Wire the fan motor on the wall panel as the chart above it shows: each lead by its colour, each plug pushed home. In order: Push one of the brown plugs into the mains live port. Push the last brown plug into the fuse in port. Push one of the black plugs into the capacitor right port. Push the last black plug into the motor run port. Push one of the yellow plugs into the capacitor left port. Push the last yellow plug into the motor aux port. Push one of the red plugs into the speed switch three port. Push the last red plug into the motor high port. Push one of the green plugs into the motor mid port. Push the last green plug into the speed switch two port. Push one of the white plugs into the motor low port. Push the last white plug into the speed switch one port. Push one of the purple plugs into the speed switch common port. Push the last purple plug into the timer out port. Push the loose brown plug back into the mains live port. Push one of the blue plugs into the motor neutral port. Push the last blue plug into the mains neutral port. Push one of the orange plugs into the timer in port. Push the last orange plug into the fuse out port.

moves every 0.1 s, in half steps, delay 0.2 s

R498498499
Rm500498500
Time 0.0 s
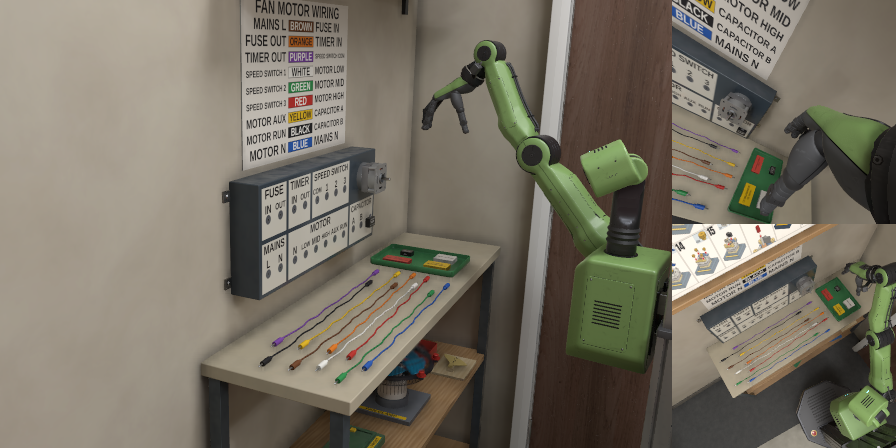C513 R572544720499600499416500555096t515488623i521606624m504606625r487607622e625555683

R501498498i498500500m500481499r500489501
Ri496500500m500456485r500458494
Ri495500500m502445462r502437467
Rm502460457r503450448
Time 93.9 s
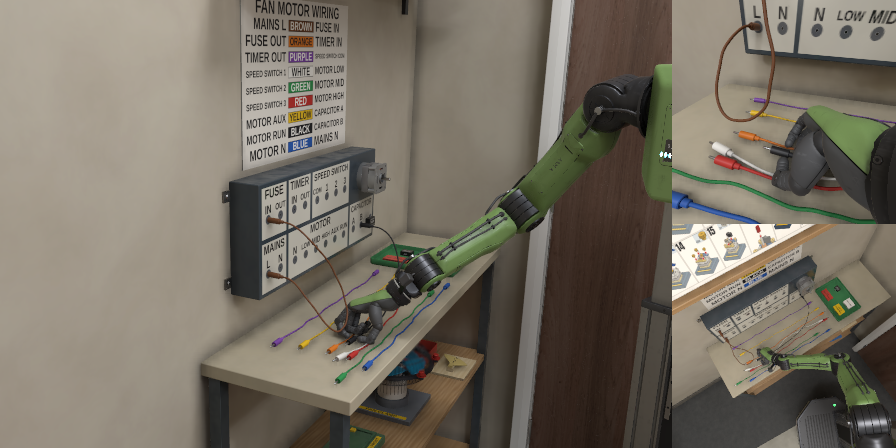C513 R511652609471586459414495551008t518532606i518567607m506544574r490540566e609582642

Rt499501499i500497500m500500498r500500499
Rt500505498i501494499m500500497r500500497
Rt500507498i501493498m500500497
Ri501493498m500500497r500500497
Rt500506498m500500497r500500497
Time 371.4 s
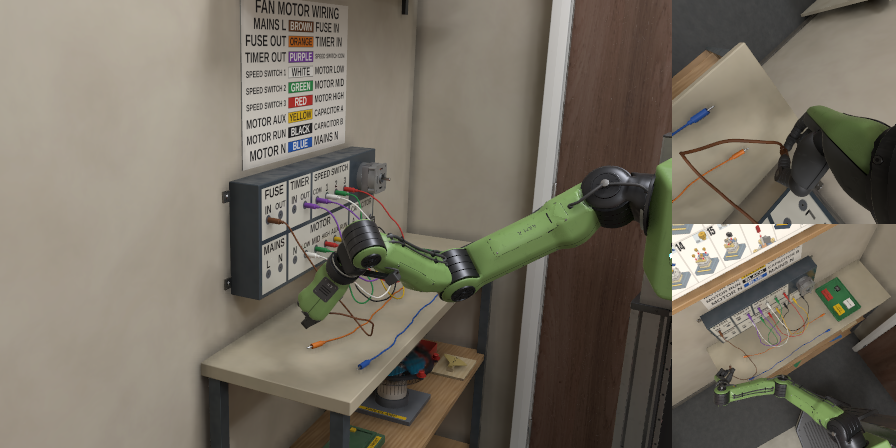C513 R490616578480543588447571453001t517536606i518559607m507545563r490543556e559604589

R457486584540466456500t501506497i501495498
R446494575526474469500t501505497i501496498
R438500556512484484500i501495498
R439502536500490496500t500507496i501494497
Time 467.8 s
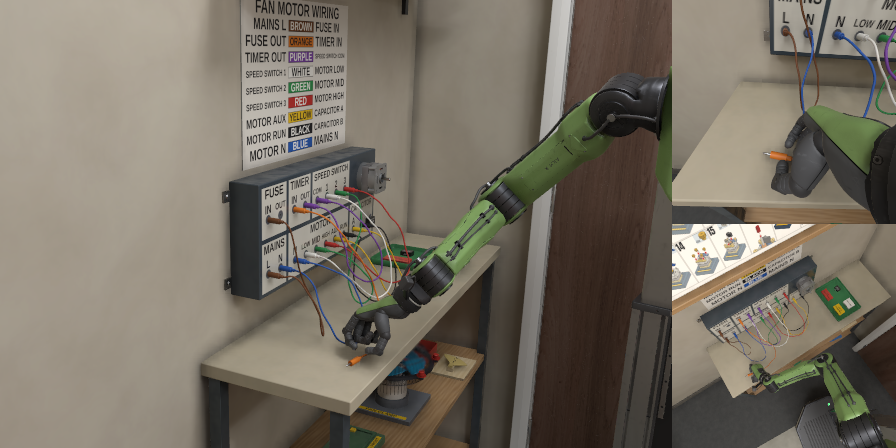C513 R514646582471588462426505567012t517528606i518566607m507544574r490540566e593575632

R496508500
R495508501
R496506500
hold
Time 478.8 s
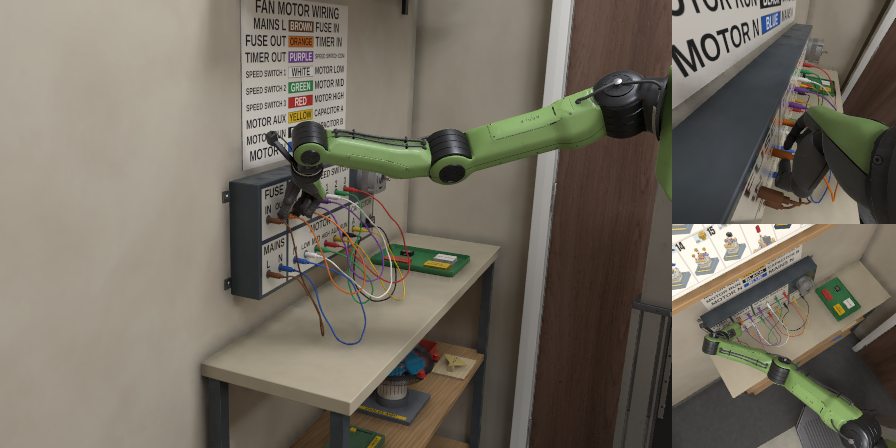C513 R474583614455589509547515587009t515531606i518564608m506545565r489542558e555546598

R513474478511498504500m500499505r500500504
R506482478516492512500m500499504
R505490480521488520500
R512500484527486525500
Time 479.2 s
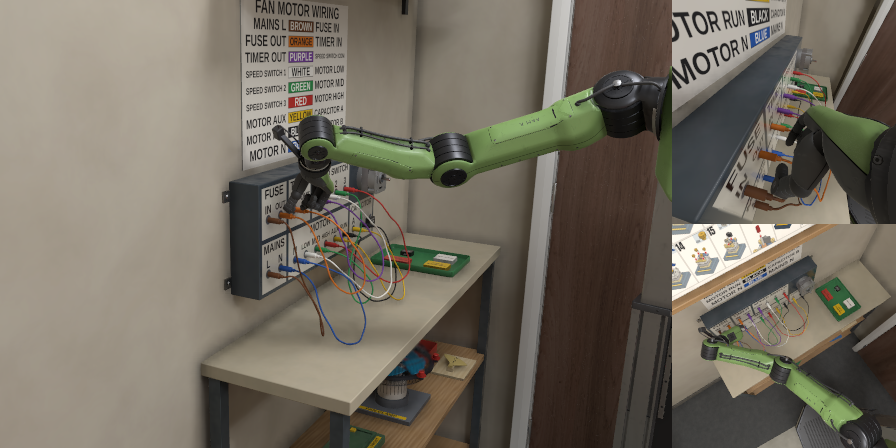C513 R479578612456588515549510587018t516524607i517570607m506544572r490540565e556548600

R524506484530480527500
R528498473529470529500
R529490456525462529500
R537506427516452516500
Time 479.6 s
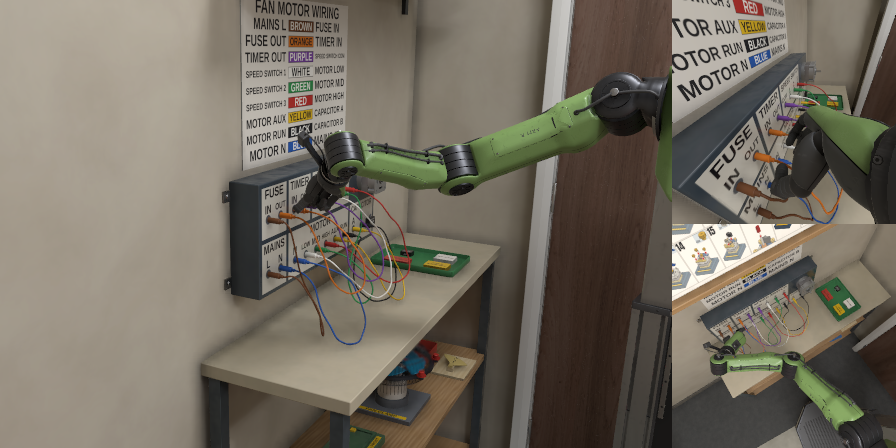C513 R483577610439575525538500593018t516524607i517570607m506544574r490540566e562555612

R546530404509446505500
R549548399504446498500
R549554406501448494500
R543548425500456493500
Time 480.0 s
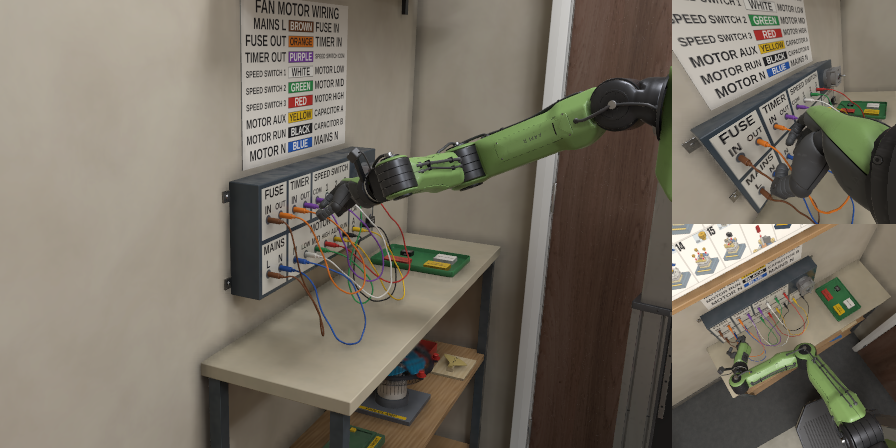C513 R492577598423563509505491599018t516524607i517570607m506544574r490540566e569555625

R532538442499466495500
R515524463500480496500
R503514479
hold
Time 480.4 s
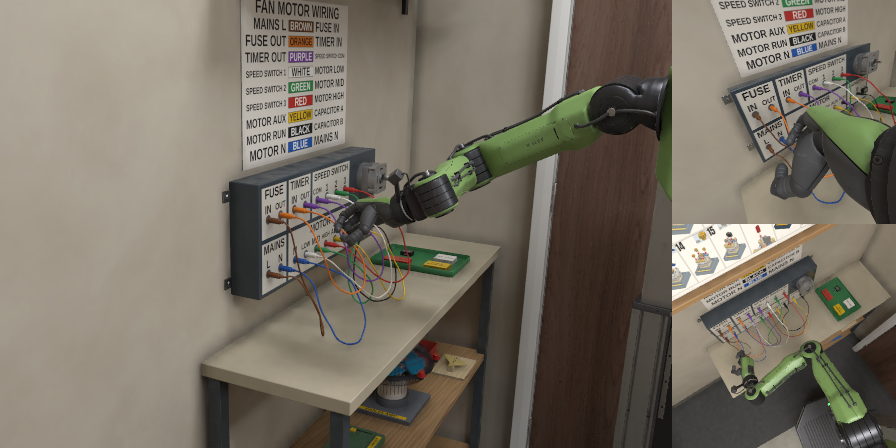C513 R502585582427566483470491595018t516524607i517570607m506544574r490540566e574556631

hold
hold
hold
R499506490
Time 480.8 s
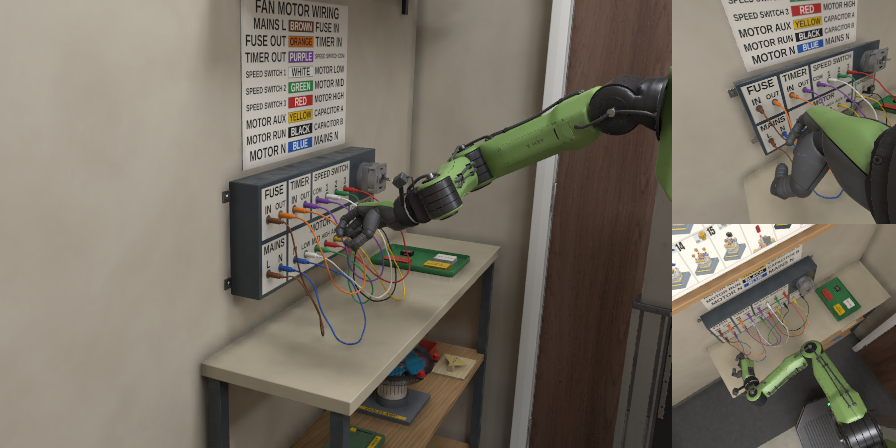C513 R502586582428567483469491595018t516524607i517570607m506544574r490540566e574556631

R498506487498500499500
hold
R497506489500500500500
hold
hold
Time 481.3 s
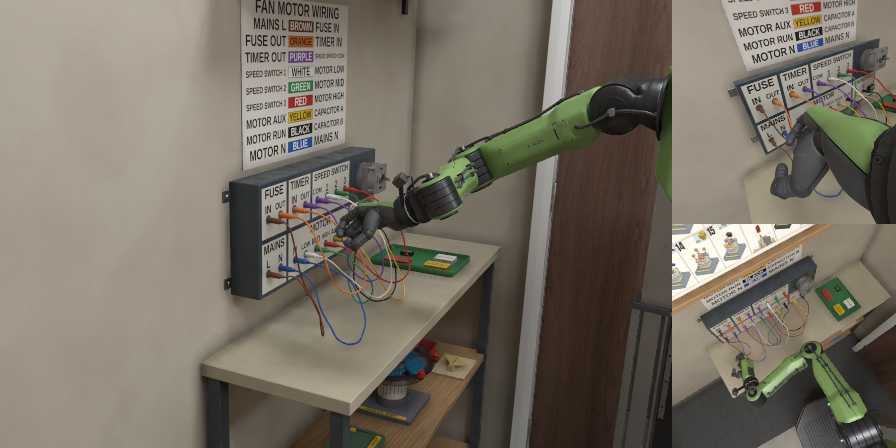C513 R502586581428567482469492595018t516524607i517570607m506544574r490540566e574557630

hold
hold
hold
hold
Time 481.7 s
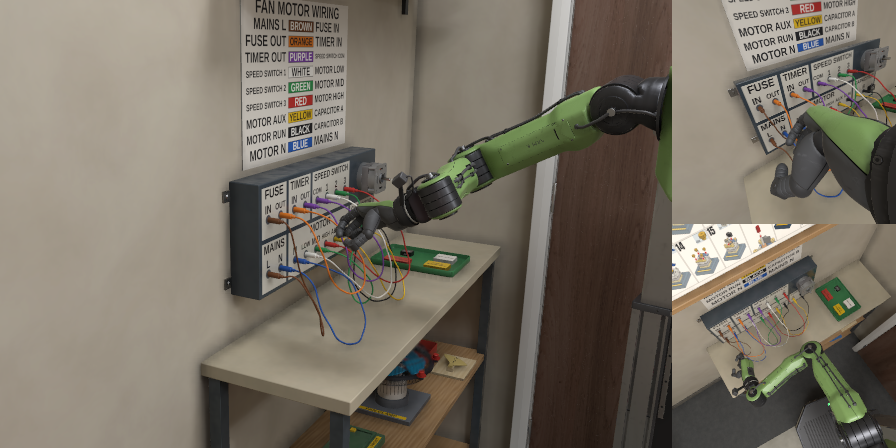C513 R502586581428567482469492595018t516524607i517570607m506544574r490540566e574557630

hold
hold
hold
hold
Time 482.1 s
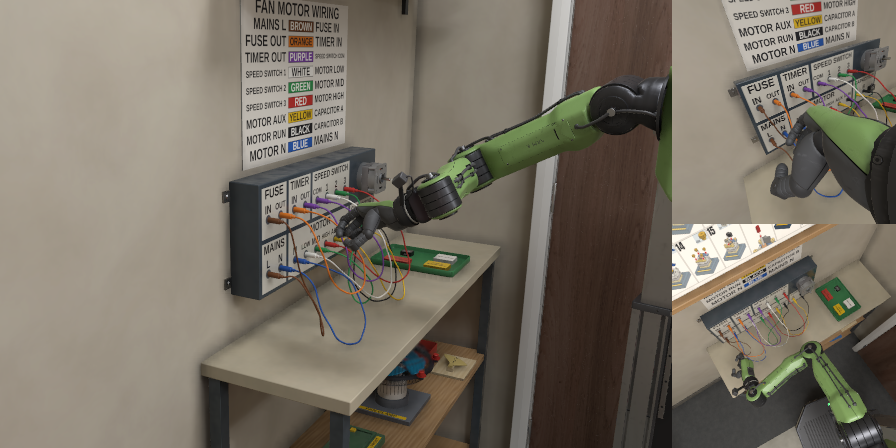C513 R502586581428567482469492595018t516524607i517570607m506544574r490540566e574557630

done
